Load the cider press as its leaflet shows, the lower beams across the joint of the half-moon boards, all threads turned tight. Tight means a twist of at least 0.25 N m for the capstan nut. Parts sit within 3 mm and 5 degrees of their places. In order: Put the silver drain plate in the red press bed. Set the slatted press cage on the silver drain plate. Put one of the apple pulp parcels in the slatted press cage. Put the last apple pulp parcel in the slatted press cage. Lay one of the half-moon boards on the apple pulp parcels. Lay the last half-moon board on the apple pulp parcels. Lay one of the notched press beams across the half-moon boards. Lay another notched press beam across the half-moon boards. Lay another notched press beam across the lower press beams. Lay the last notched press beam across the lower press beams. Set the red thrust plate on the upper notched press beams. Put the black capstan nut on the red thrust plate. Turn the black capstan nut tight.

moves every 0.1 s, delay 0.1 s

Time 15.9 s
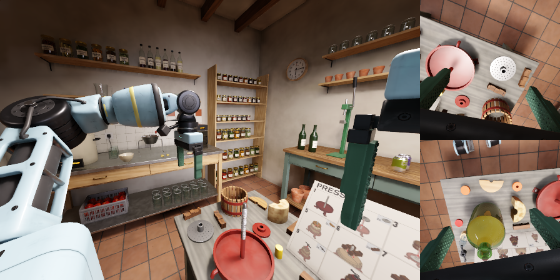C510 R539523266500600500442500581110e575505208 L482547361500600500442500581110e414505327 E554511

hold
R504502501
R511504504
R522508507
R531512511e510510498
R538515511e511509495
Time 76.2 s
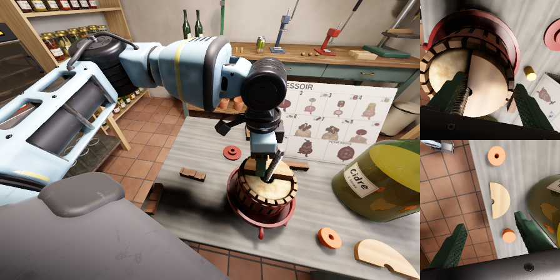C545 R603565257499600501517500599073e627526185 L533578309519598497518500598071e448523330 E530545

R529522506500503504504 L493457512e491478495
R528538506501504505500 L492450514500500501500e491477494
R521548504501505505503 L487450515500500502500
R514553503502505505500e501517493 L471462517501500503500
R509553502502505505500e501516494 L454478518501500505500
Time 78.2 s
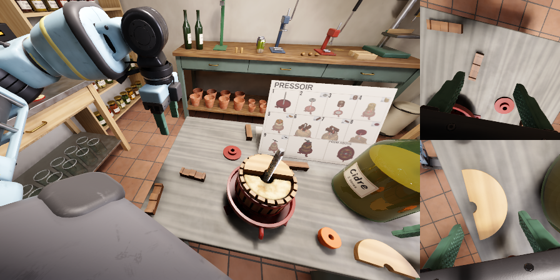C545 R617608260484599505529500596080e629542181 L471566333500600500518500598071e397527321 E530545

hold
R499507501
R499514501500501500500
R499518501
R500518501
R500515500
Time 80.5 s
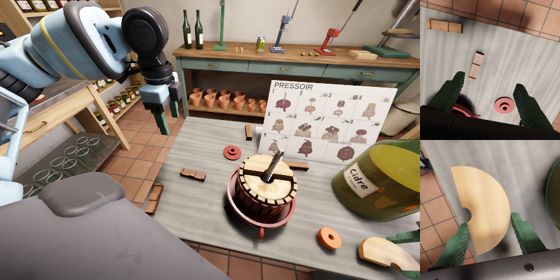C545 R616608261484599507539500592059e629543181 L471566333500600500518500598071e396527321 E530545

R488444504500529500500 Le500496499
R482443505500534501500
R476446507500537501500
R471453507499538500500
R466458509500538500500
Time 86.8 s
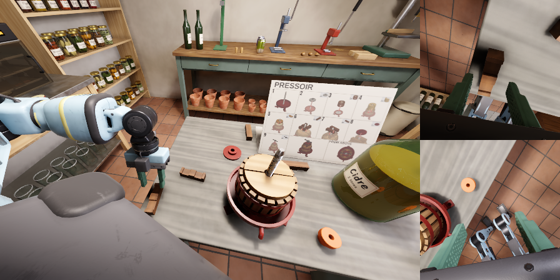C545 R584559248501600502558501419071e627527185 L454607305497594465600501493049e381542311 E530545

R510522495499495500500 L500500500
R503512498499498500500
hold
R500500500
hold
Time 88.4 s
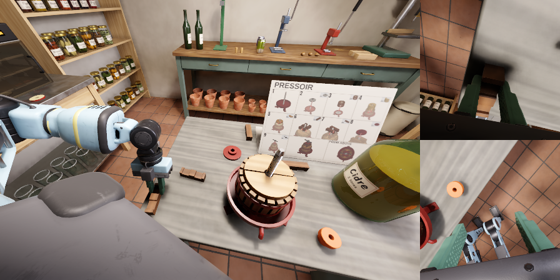C545 R589567246500600500563500422071e628531182 L454618305497594466600500492025e382545312 E530545

hold
hold
L500491500
L500479500
L502465500500501500500
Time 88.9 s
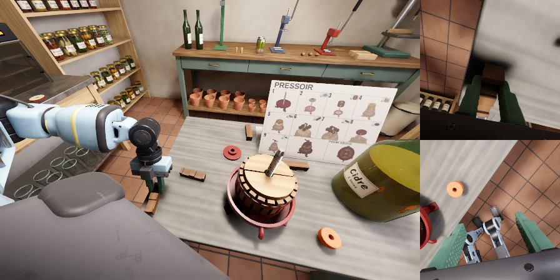C545 R589567246500600500563500422071e628531182 L454614305498594466600500492025e381544312 E530545

L506456500
L513450500500501500500e508485507
L520448500e516482514
L529451500499502500500e527480519
L536455501499502500500e535479523
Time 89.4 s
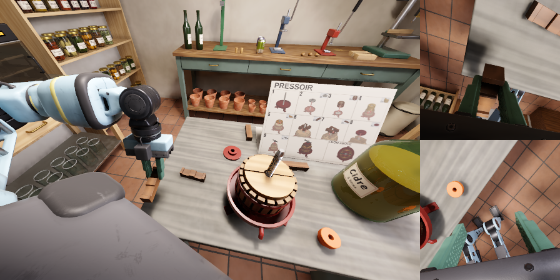C545 R589567246500600500563500422071e628531182 L463588305497594467599499490025e388536316 E530545

L543461501500502500500e542477524
L547467501500502500500
L551473502500502500500
L553479502
L556483501499501500500e556484512
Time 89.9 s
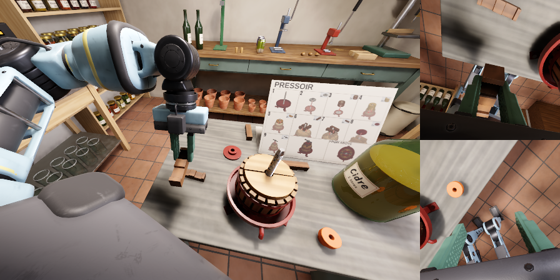C545 R588567246500600500563500422071e628530182 L489570305495594467599500486025e415525328 E530545

L557488501500502500500e557486508
L557492501500502499500e556490504
L557497502500501499500
L553503502500501499500
L546507501
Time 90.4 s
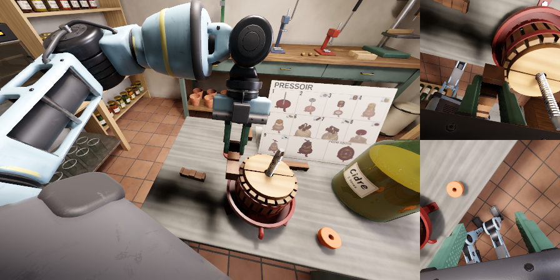C545 R589567246500600500563500422071e628531182 L520567306494594466599500483025e446521329 E530545

L532511500e531503496
L519513500501500500500
L508508501
hold
hold
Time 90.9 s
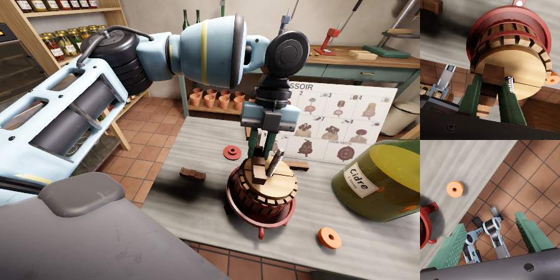C545 R589567246500600500563500422071e628530182 L530571306494594467598500483025e456523328 E530545

hold
L504502500499501500500
L509503499
L508504499
L503505500
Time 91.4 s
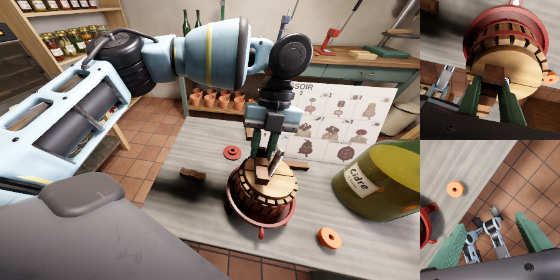C545 R589567246500600500563500422071e628530182 L532572305494594466598500482025e459524327 E530545

L500506500
L500507500
L501506500
L500506500
L500506500
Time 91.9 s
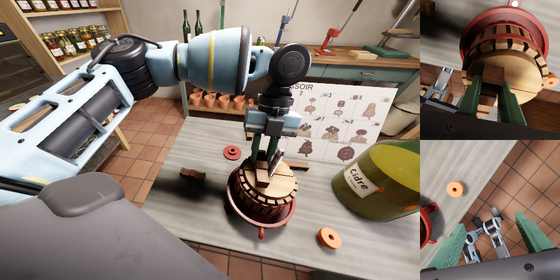C545 R589567246500600500563500422071e628530182 L533576305494594466598500482025e459526328 E530545

L500505500
L500503500
L500501500500500500512
hold
hold
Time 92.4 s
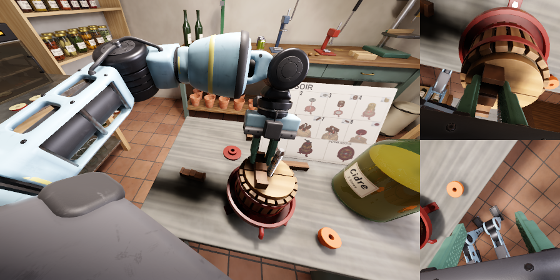C545 R589567246500600500563500422071e628530182 L533577305494594466598500482037e459526328 E530545

hold
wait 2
L500490500
L498479500500500500503e496488498
L487471504502501499500e488482499
L474469508505501499523e474481501
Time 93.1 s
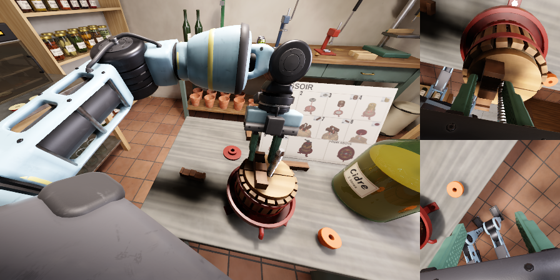C545 R588567246500600500563500422071e628530182 L532571306494594467598500482040e456522328 E530545

L460474513506501499500e461485503
L451483516507502499527e452488502
L449491516508503499500e449495501
L451495515508502499526e450499499
L452499516507502499500e450501496
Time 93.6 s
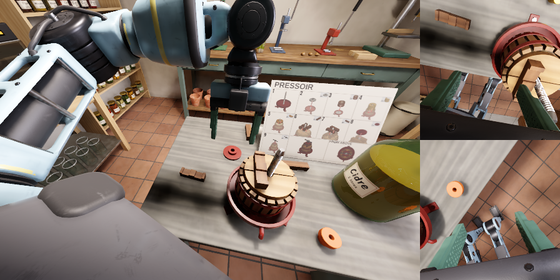C545 R589567246500600500563500422071e628530182 L508561313496598479598499478087e431517328 E530545

L452504516507503499515e451505494
L453511515508503498500e451511492
L457519514508502498500e454514490
L474537509507502499500
L492552505507502499500
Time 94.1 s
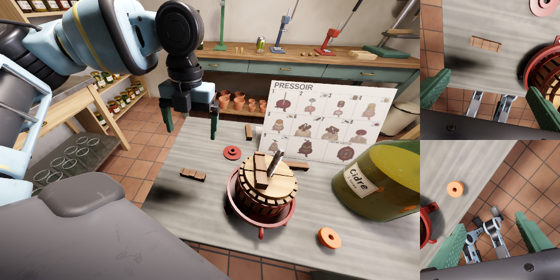C545 R589567246500600500563500422071e628531182 L484568322499600494597499474110e407524325 E530545

L501558502
L501558501502500500500e499522504
L500554500e501518504
Re500500500 L500548500e502518503
L500537500e501515502
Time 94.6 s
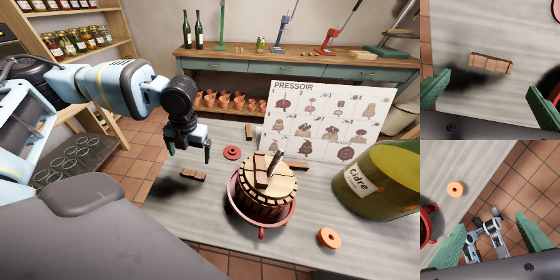C545 R589567246500600500563500422071e628530182 L483598322500600499596500473110e407536327 E530545

L500525500
L500512500
hold
hold
hold
L500500500
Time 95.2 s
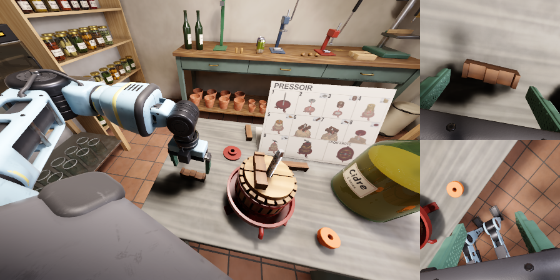C545 R589568246500600500563500422071e628531182 L484608322500600499596500473110e408539327 E530545

L501504499501501500500
L502511498
L501517497501501500500
L500520499
L500518500
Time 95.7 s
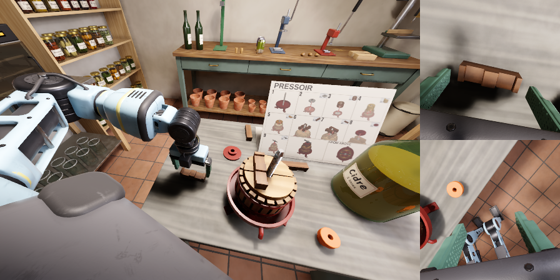C545 R589568246500600500563500422071e628531182 L484615321500600501596500471110e409542328 E530545

L500514500
L500509500500500500460
L500505500500500500460
L500502500500500500460
L500501500500500500490
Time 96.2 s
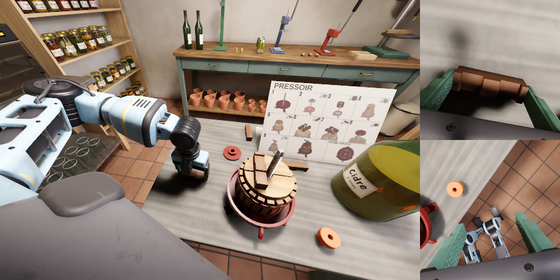C545 R589568246500600500563500422071e628531182 L484619322500600501596500471095e409544328 E530545

L500501500500500500490
L500501500500500500490
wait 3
L500490500
L500476500
L503460501500496500500e498480500
Re500501499 L505449501499492500500e501474498
L510441501499486500500
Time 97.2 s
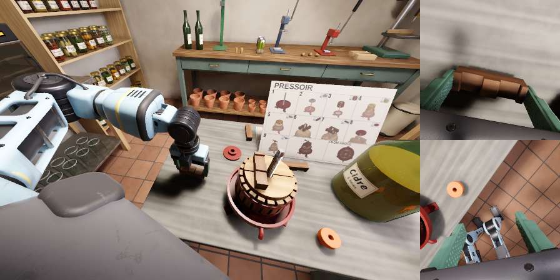C545 R588566246500600500563500422071e628530182 L485602321500600500597500477095e408535327 E530545

L516438503500481500500
L522442500500477501500
L528443498500475500500e528469502
L534447496499473500500e534468501
L539451494499472500500e540469499
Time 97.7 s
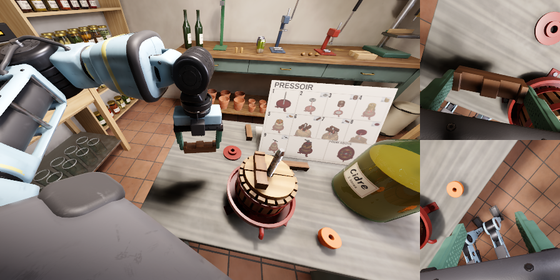C545 R589567246500600500563500422071e628530182 L498571321500600500598500521095e421520328 E530545

L544456491500471500500e546469496
L549461488500470500500e549470492
L552467485500470499500e552472488
L554473484500470499500
L556478481500471499500
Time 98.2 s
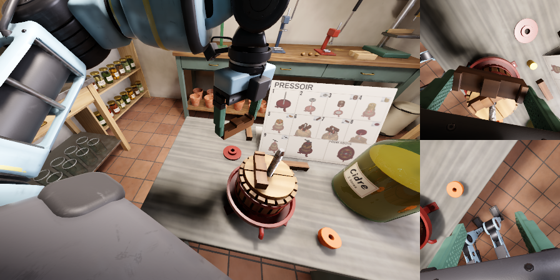C545 R589567246500600500563500422071e628530182 L522552315499600500575501566095e449505323 E530545

L557483478500472500500e556485477
L555489472500474500500e553487473
L550498468501475499500e548492473
R500500500 L531517472501477499500e529499484
L511535479500481499500e509506498
